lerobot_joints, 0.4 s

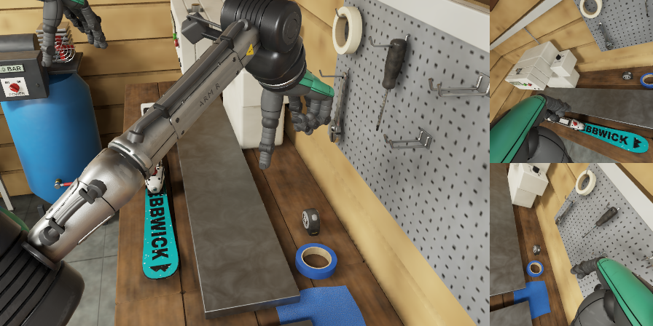R joints 25 127 -4 90 127 -74 -3, 371 -483 541, 0 0 -100, 100 0 0, 96, tips 15 -12 123, 24 105 124, 6 106 125, -10 39 70, -22 39 64. L joints 143 12 -85 81 -76 100 -109, 360 -58 600, 0 0 -100, -100 0 0, 96, tips 15 12 123, 21 -106 124, 4 -106 125, -13 -107 122, -28 -104 102. Torso joints 418. Camera -104 -717 848, 70 45 -55, 54 -84 0
{"right_j1.pos": 24.6, "right_j2.pos": 126.6, "right_j3.pos": -4.4, "right_j4.pos": 89.6, "right_j5.pos": 127.4, "right_j6.pos": -74.0, "right_j7.pos": -3.1, "right_grip.pos": 100, "right_thumb_x.pos": 15.0, "right_thumb_y.pos": -12.3, "right_thumb_z.pos": 123.0, "right_index_x.pos": 23.6, "right_index_y.pos": 105.4, "right_index_z.pos": 124.3, "right_middle_x.pos": 6.1, "right_middle_y.pos": 106.3, "right_middle_z.pos": 125.3, "right_ring_x.pos": -10.0, "right_ring_y.pos": 39.4, "right_ring_z.pos": 70.5, "right_little_x.pos": -21.7, "right_little_y.pos": 38.8, "right_little_z.pos": 64.5, "left_j1.pos": 142.6, "left_j2.pos": 11.9, "left_j3.pos": -85.2, "left_j4.pos": 81.2, "left_j5.pos": -76.3, "left_j6.pos": 99.9, "left_j7.pos": -108.8, "left_grip.pos": 100, "left_thumb_x.pos": 15.0, "left_thumb_y.pos": 12.0, "left_thumb_z.pos": 123.1, "left_index_x.pos": 21.1, "left_index_y.pos": -105.6, "left_index_z.pos": 124.2, "left_middle_x.pos": 3.9, "left_middle_y.pos": -106.2, "left_middle_z.pos": 125.3, "left_ring_x.pos": -12.6, "left_ring_y.pos": -106.9, "left_ring_z.pos": 121.5, "left_little_x.pos": -28.2, "left_little_y.pos": -104.4, "left_little_z.pos": 102.2, "t1.pos": 417.9}

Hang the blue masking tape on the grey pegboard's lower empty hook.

{"right_j1.pos": 24.8, "right_j2.pos": 119.9, "right_j3.pos": 1.6, "right_j4.pos": 89.3, "right_j5.pos": 120.0, "right_j6.pos": -79.0, "right_j7.pos": 0.2, "right_grip.pos": 100, "right_thumb_x.pos": 14.9, "right_thumb_y.pos": -12.0, "right_thumb_z.pos": 123.1, "right_index_x.pos": 23.8, "right_index_y.pos": 105.4, "right_index_z.pos": 124.3, "right_middle_x.pos": 5.4, "right_middle_y.pos": 106.3, "right_middle_z.pos": 125.3, "right_ring_x.pos": -10.0, "right_ring_y.pos": 40.4, "right_ring_z.pos": 66.4, "right_little_x.pos": -21.4, "right_little_y.pos": 39.3, "right_little_z.pos": 60.3, "left_j1.pos": 139.9, "left_j2.pos": 11.2, "left_j3.pos": -81.5, "left_j4.pos": 80.7, "left_j5.pos": -79.6, "left_j6.pos": 102.5, "left_j7.pos": -108.4, "left_grip.pos": 100, "left_thumb_x.pos": 15.0, "left_thumb_y.pos": 12.0, "left_thumb_z.pos": 123.1, "left_index_x.pos": 21.1, "left_index_y.pos": -105.6, "left_index_z.pos": 124.2, "left_middle_x.pos": 3.9, "left_middle_y.pos": -106.2, "left_middle_z.pos": 125.3, "left_ring_x.pos": -12.6, "left_ring_y.pos": -106.9, "left_ring_z.pos": 121.5, "left_little_x.pos": -28.2, "left_little_y.pos": -104.4, "left_little_z.pos": 102.2, "t1.pos": 402.4}
